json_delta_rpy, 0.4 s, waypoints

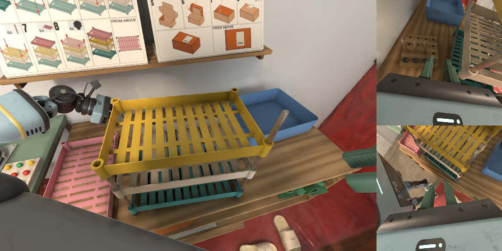R 297 -147 459, 15 55 -82, 96 -27 0, 24. L 545 369 202, 42 -73 -54, -86 -50 0, 28. Base. Head 15 46. Camera 162 21 622, 67 18 -72, 26 -97 0

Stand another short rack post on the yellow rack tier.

{"right": {"position": {"x": 0.1, "y": -0.1, "z": -0.2}}, "left": {"position": {"x": 104.8, "y": -59.9, "z": -86.0}, "rotation": {"roll": 1.9, "pitch": 1.0, "yaw": 3.3}}}
